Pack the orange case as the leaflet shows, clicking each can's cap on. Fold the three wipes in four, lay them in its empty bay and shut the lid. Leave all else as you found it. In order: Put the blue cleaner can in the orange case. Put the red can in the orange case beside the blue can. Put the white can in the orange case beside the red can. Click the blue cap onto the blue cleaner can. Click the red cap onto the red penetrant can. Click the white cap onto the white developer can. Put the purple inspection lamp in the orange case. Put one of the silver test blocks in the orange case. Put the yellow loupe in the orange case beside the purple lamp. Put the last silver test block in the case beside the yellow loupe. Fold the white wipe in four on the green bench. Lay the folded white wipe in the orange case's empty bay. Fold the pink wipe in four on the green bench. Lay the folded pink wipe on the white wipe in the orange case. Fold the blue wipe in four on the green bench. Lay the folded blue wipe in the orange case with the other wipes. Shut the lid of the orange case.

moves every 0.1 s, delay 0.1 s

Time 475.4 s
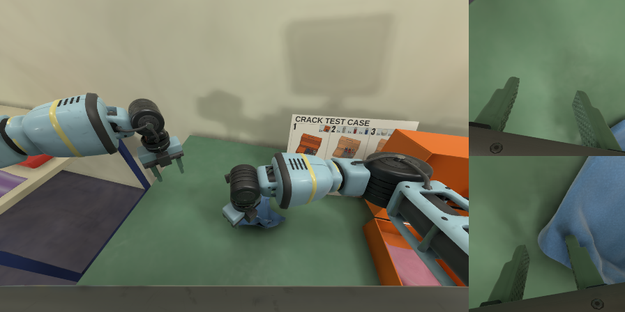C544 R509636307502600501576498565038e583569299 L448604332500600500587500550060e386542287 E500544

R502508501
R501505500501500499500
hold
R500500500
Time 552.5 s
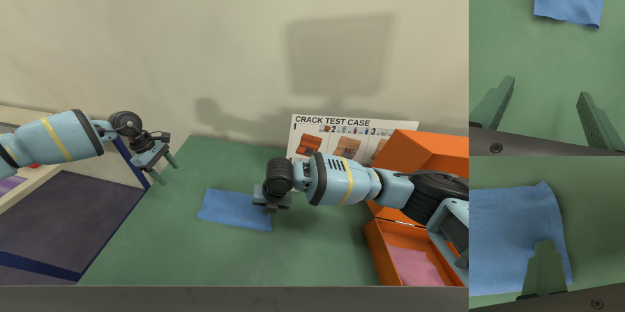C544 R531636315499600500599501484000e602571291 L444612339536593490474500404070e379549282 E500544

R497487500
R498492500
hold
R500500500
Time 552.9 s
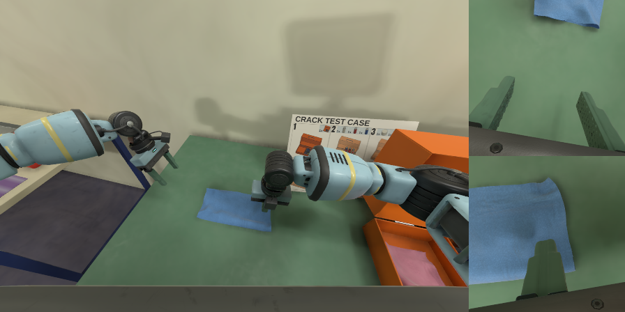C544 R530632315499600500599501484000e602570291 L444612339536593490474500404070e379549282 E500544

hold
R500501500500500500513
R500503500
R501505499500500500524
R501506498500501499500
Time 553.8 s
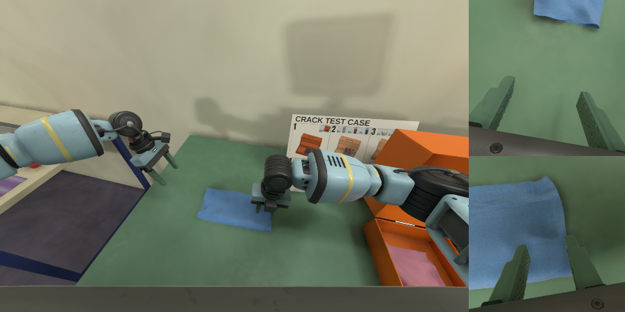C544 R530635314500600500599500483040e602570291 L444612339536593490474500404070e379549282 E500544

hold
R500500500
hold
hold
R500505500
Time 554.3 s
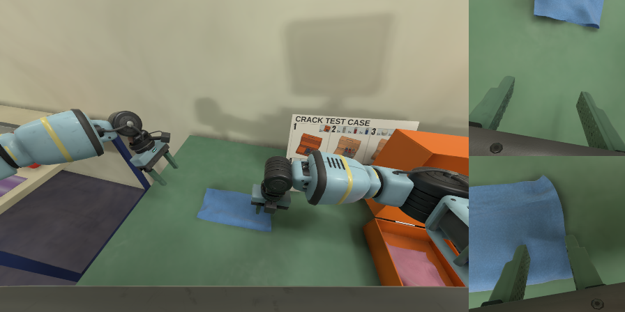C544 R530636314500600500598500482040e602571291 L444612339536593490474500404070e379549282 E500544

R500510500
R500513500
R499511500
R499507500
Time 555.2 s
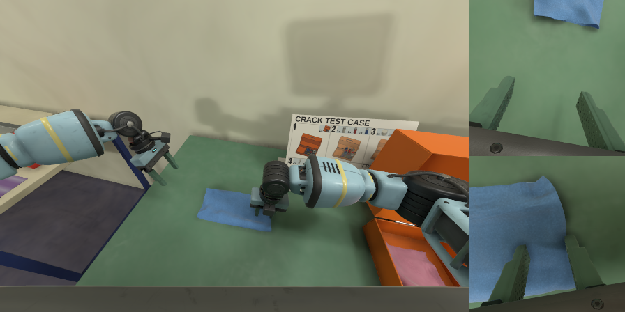C544 R530640314501600500598499483040e601573291 L444612339536593490474500404070e379549282 E500544

R497503500
R497503500500500501500
hold
hold
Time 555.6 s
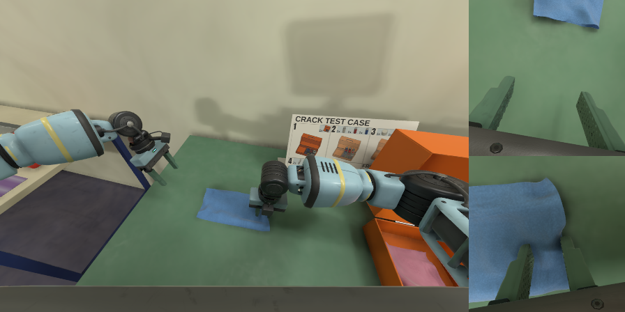C544 R529640314501600500598499483031e600573291 L444612339536593490474500404070e379549282 E500544

hold
R499503500500500500494
R498503500500500500490
R497503501500500501490
R496503501500500501490
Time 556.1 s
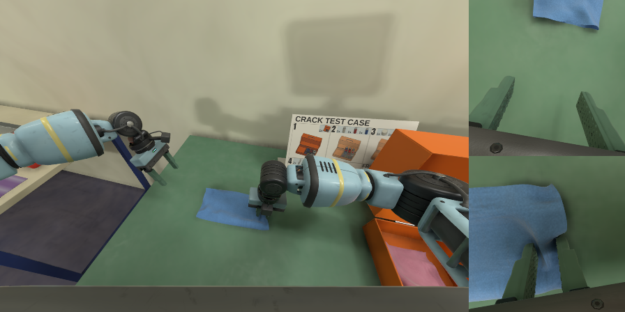C544 R529640314501600500599499483019e599573292 L444612339536593490474500404070e379549282 E500544

R496503500
R497503500500500500496
R497503500
R497503500
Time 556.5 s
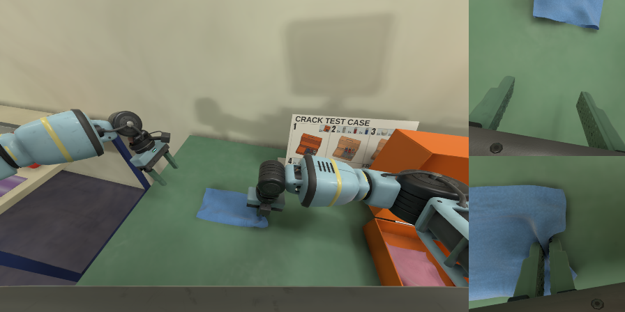C544 R527640315501600500599499483007e598574292 L444612339536593490474500404070e379549282 E500544

R497503500
R497502500
hold
hold
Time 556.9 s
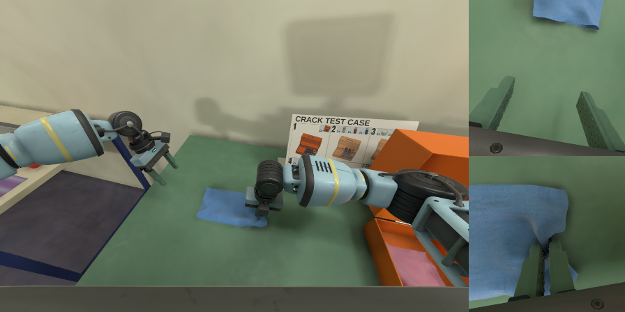C544 R526640315501600500599499483007e597574292 L444612339536593490474500404070e379549282 E500544

hold
R499497500
R498491500
R497487501500500500495
R497486500
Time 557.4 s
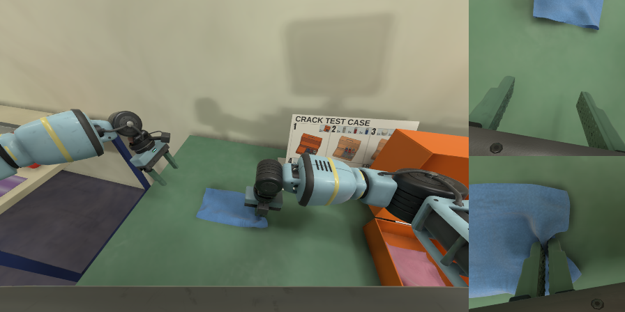C544 R526638314501600500599499483006e597573293 L444612338536593490474500404070e379549282 E500544

R497486500
R497487500
R498492500
Re500495501
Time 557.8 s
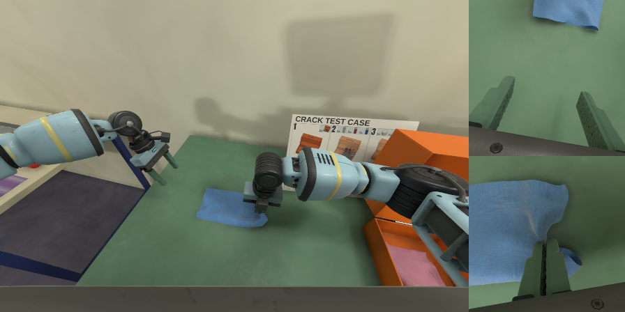C544 R524632315501600500599499483002e596570294 L444612339536593490474500404070e379549282 E500544

hold
hold
hold
hold
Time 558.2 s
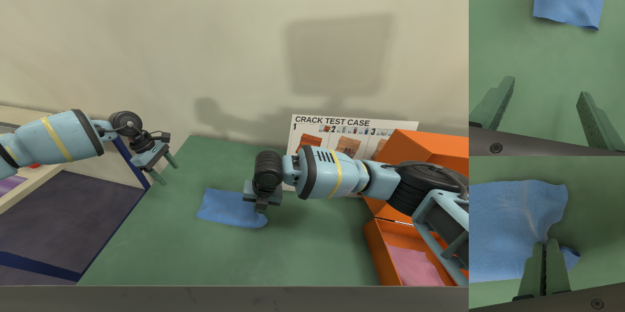C544 R524632315501600500599499483002e596570294 L444612339536593490474500404070e379549282 E500544

R498497501
R496494501
R493490501
R491487501500501500500
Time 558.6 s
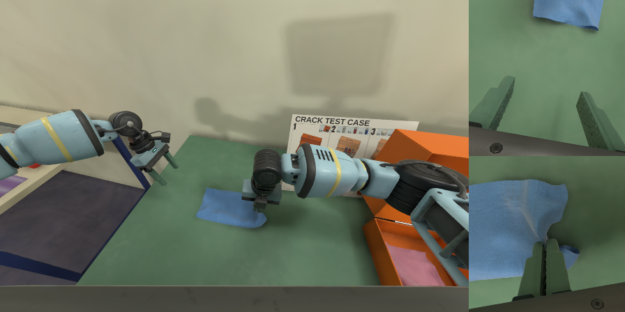C544 R522629315501600500598499483002e595569295 L444612339536593490474500404070e379549282 E500544

R491486501
R491486501
R491487501
R490486501
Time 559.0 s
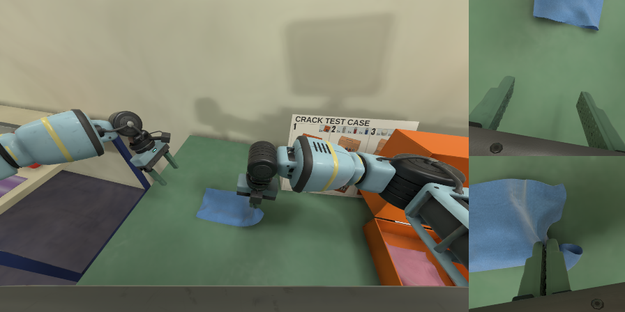C544 R519624316501600500598499482002e592567297 L444612339536593490474500404070e379549282 E500544

R490487502500501500500
R489488502
R488490502
R487490502
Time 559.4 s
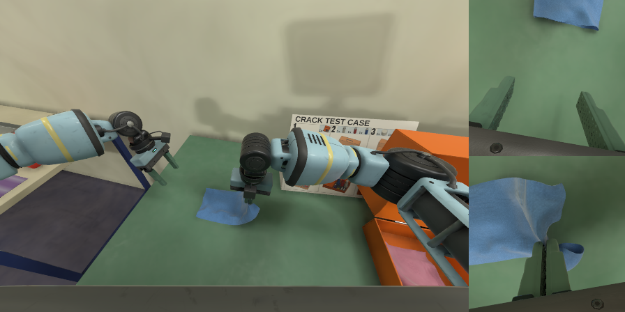C544 R513618317501600500598499481002e587564299 L444612339536593490474500404070e379549282 E500544

R486491502
R485492503
R485492502
R486492502
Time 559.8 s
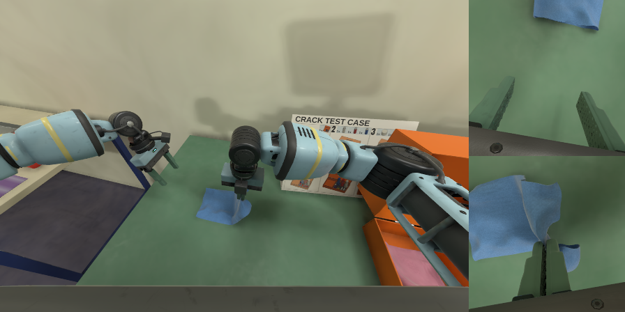C544 R508615318501600500598499481002e582563301 L444612339536593490474500404070e379549282 E500544

R486496502
R486502503e488498503
R487507503500500501500e488500502
R487509502
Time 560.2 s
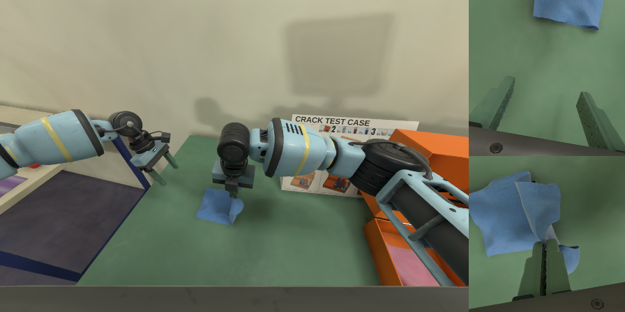C544 R502614319500600500598500481002e576561302 L444612339536593490474500404070e379549282 E500544

R487510502
R487511502
R487511502
R487511502
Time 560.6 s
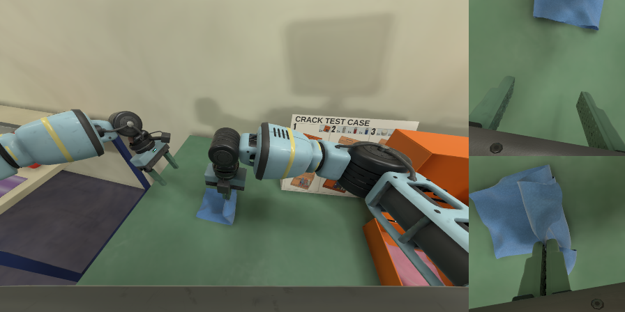C544 R496619320500600500598500481002e569564302 L444612339536593490474500404070e379549282 E500544

R487511502
R487511502
R488511502
R488512502
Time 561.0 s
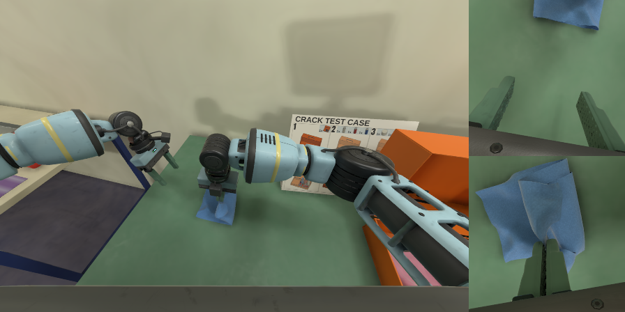C544 R490624321500600500598500481002e563566302 L444612339536593490474500404070e380549282 E500544

R488512502
R489512502
R489512502
R489513502
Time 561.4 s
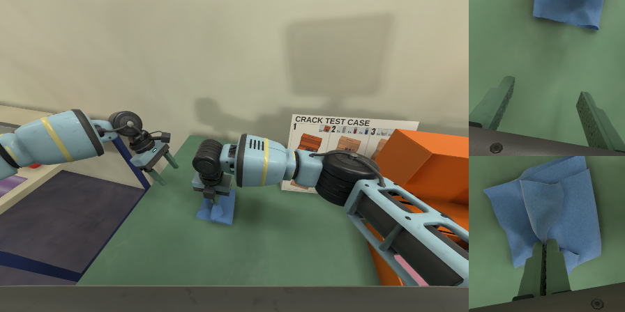C544 R485629322500600500598500481002e558569301 L444612339536593490474500404070e379549282 E500544

R489514502
R490513502
R492510501
R495508501
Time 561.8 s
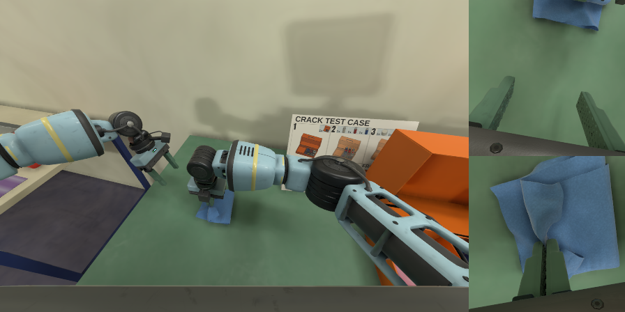C544 R482634323500600500598500481002e554571300 L444612339536593490474500404070e380549282 E500544

hold
hold
R500500500
hold
R500500500499500500510
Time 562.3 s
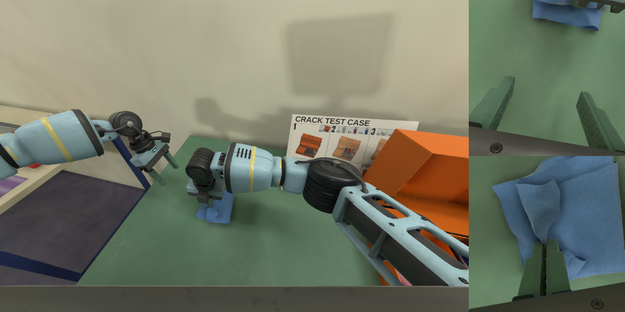C544 R481636323500600500598500481002e552572300 L444612339536593490474500404070e379549282 E500544

hold
R500500500500500500500
hold
R500500500500500500525
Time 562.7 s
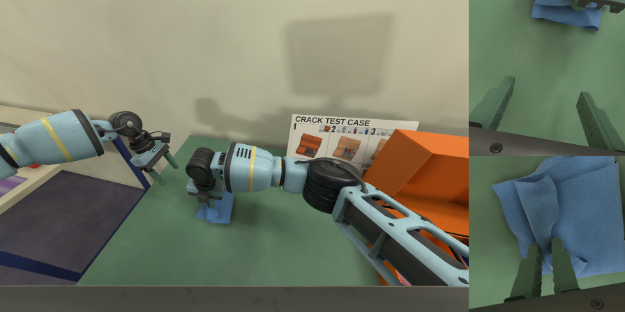C544 R481636323500600500598500481012e552572300 L444612339536593490474500404070e379549282 E500544

R501499500
R501499500500500500536
R501499500
R501499500500500500523
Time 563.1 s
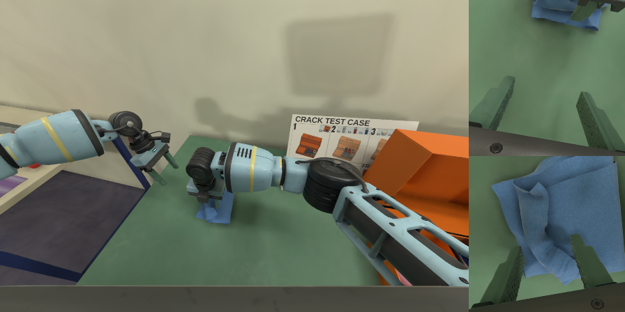C544 R481636323500600500598500481062e553572300 L444612339536593490474500404070e379549282 E500544

hold
hold
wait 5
R500502499
R499503498
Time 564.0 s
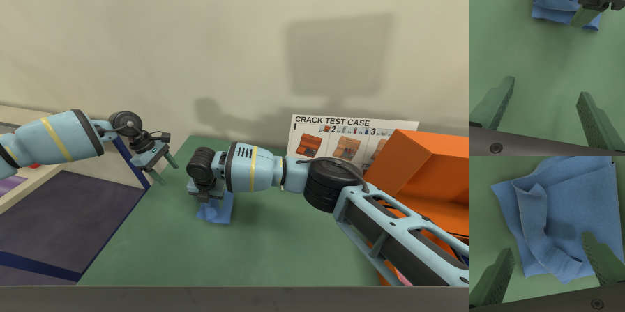C544 R481635323500600500598500481074e553572300 L444612339536593490474500404070e379549282 E500544

R499505496
R498505495500501500493
R495504497
R491501499500500500489
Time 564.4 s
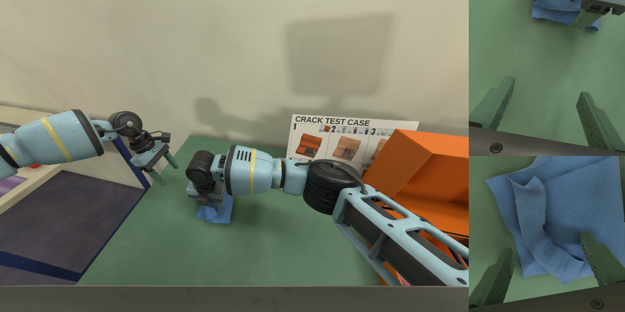C544 R480638322500600500598500480067e552574299 L444612339536593490474500404070e379549282 E500544

R490500501e490496500
R490500501500500500495
R491500501
R491500501500500500493
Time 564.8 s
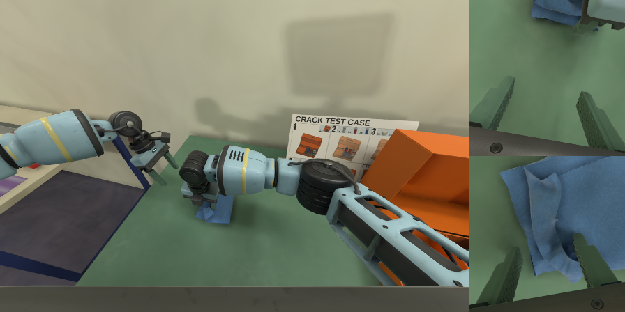C544 R476637322500600500598500480056e547572299 L444612339536593490474500404070e379549282 E500544

R491500501
R490500501500500500493
R490499502
R491499502500500500493
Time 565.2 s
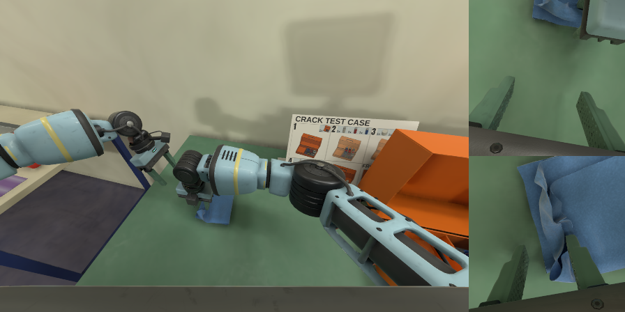C544 R472637323500600500598500480042e543572298 L444612339536593490474500404070e379549282 E500544

R491499501
R491500501500500500497
R492500501
R495500501
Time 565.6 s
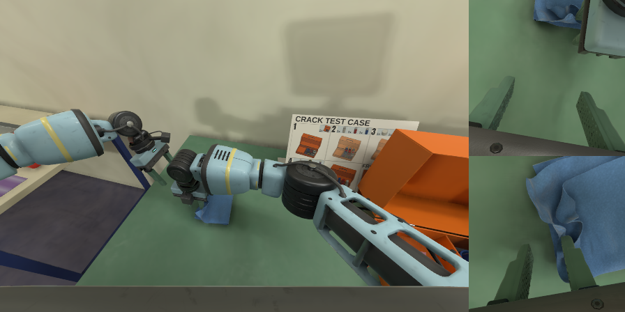C544 R468637323500600499598499480032e538572297 L444612339536593490474500404070e379549282 E500544

R498500501
hold
hold
hold
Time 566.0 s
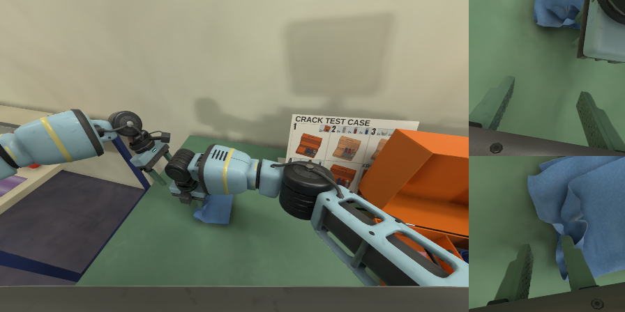C544 R467637323500600499598500480032e537572297 L444612339536593490474500404070e379549282 E500544

hold
R499493500501499500500
R499486500501499501505
R501480499501496501500
R505479498500492500504
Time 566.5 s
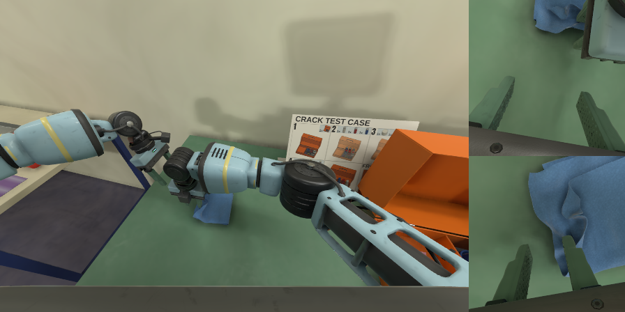C544 R467633323500600501598501482037e539570298 L444612339536593490474500404070e379549282 E500544

R509481498500488499500
R511485497500484500503e513489506
R512486496500482500500
R513486497501483499504
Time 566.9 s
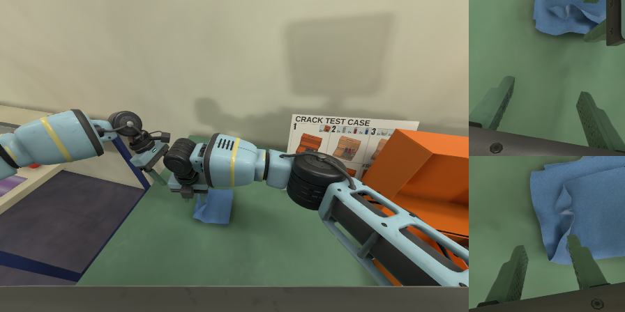C544 R471625322499600501600501502044e545565300 L444612339536593490474500404070e380549282 E500544

R513487497500483499500
R513486497500482500503
R513488497500482500500
R512491496500483499500
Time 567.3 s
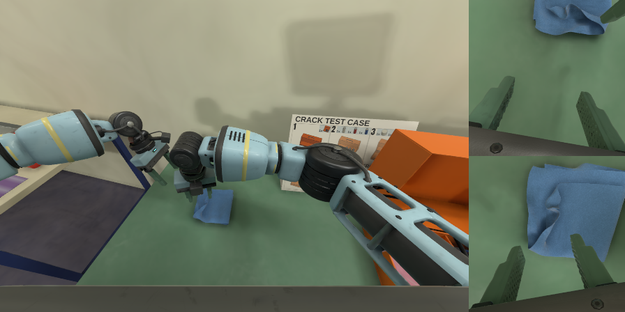C544 R476619321499600501596500528051e551563302 L444612339536593490474500404070e380549282 E500544

R512495497500483499500
R512497497500483500505
R512499497500483500500
R512499498501482500500e513495502
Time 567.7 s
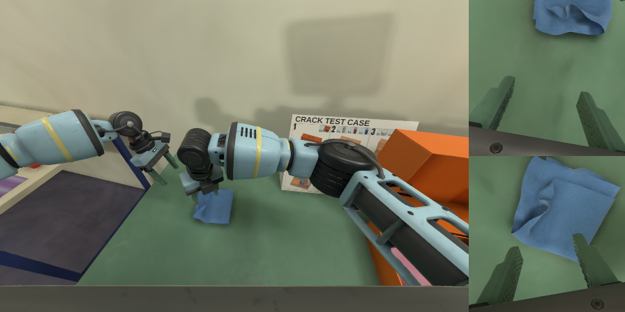C544 R481617320500600500587500549056e555562303 L444612339536593490474500404070e380549282 E500544

R512499497501482500500
R512498497500483499505
R512499497500483499500
R512499497500483499500
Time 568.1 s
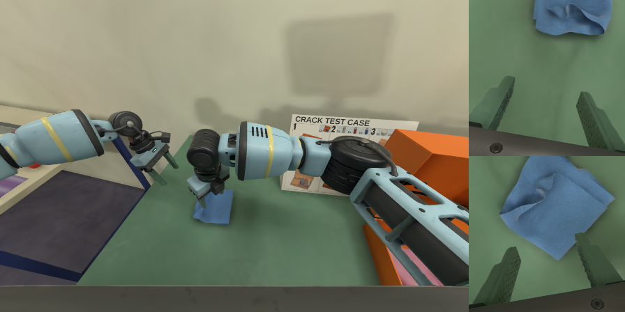C544 R487617318500600501569500573061e562560303 L444612339536593490474500404070e379549282 E500544

R512499497500482500500
R513498497500482500505
R512498497501483500500
R512499498501483499500
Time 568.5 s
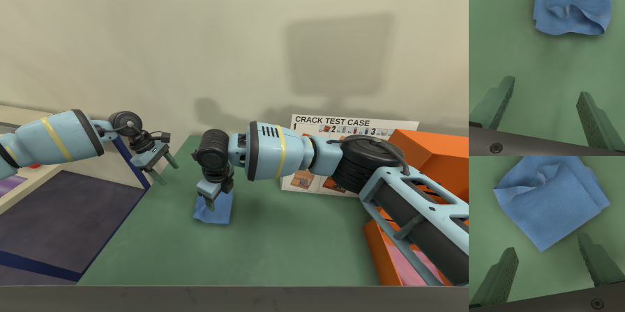C544 R491616317499600500550500587066e566560303 L444612339536593490474500404070e379549282 E500544

R512499497500483499500
R512499497500483499504
R509499498500486500500
R507500499500490500500e507496500
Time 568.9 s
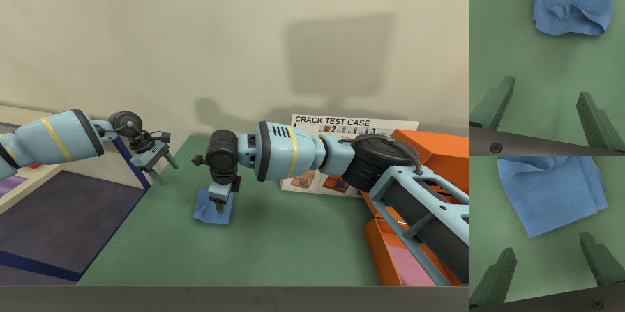C544 R497615315500600501523499597070e572559303 L444612339536593490474500404070e380549282 E500544

R504500499500495500500
L500500500
hold
hold
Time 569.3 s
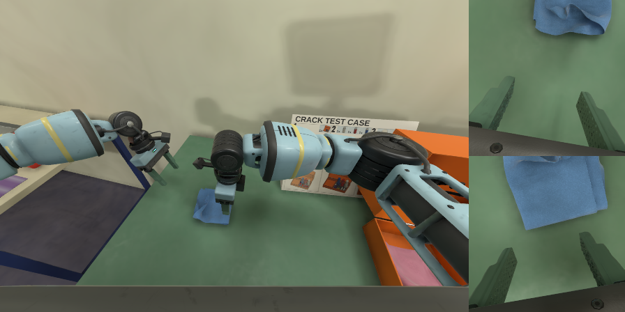C544 R498615315499600501517499599070e573558303 L444612339536593490474500404070e379549282 E500544

R497502501500497500494
R495505501500492500483
R493508502500488500500
R491510503500485500489
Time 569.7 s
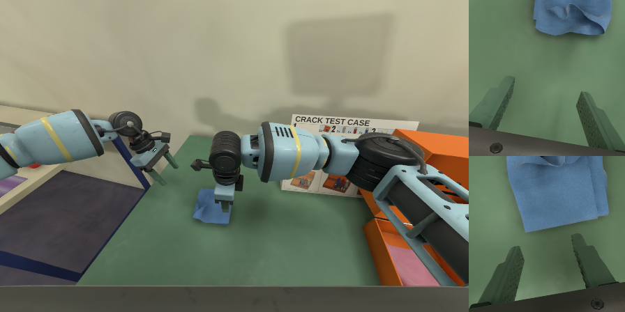C544 R497617315499600501509500600053e572558303 L444612339536593490474500404070e379549282 E500544

R490510502500483499500
R490510503500483499489
R489510503500483500500
R490511503500483500489
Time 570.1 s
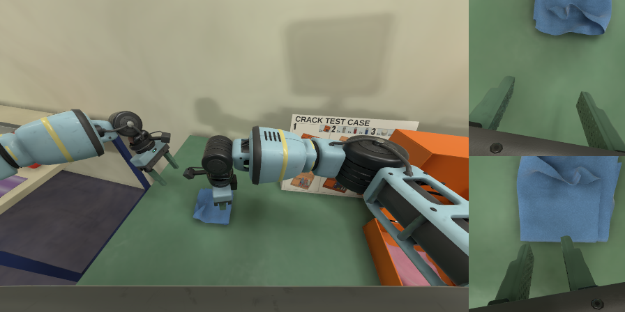C544 R492622317500600500481500598032e566561303 L444612339536593490474500404070e380549282 E500544

R490511503501483500500
R490511503501484500490
R490510502500484500500
R490510503500483500490
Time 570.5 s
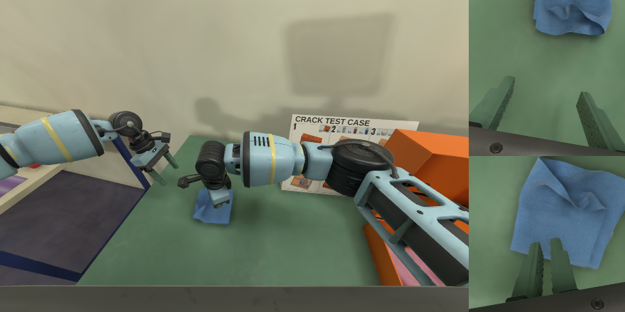C544 R488626318500600500457500590010e562563303 L444612339536593490474500404070e380549282 E500544

R490511503500484500500
R491513503500486500500
R493517504500492500500
R495519504e492506498
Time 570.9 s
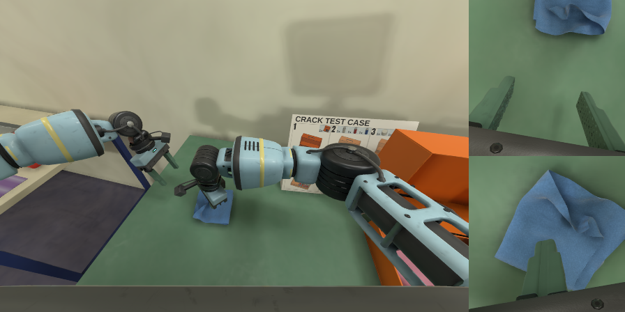C544 R484632320500600499440501580000e557565302 L444612339536593490474500404070e380549282 E500544

R497517504
R498512503
R499507501
hold
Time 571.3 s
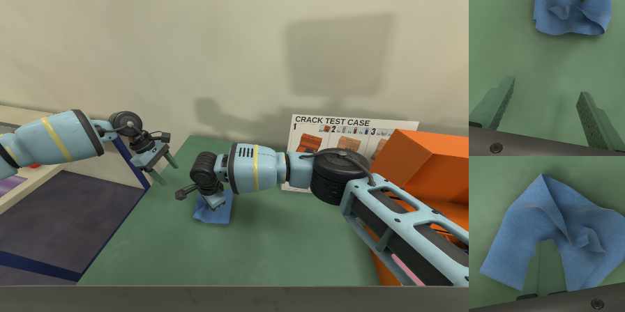C544 R483638321500600499440501580000e555567302 L444612339536593490474500404070e380549282 E500544

hold
R498500502
R497500504
R495500505
R494500507
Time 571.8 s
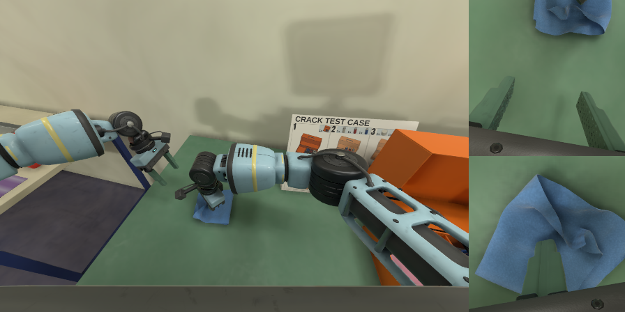C544 R483638322500600500440501580000e553568301 L444612339536593490474500404070e380549282 E500544

R493500508
R494500508
R494500508
R493500508
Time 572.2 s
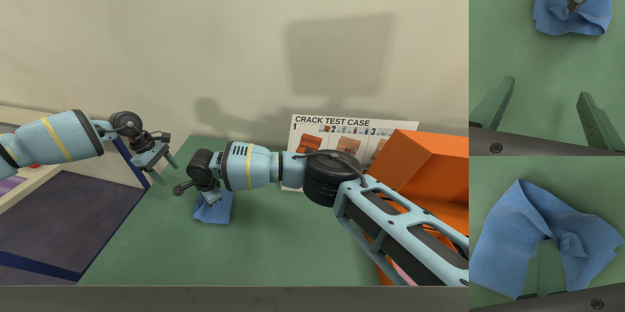C544 R480638325500600499440501580000e549568301 L444612339536593490474500404070e380549282 E500544

R493500508
R493500508
R493500508
R494500508
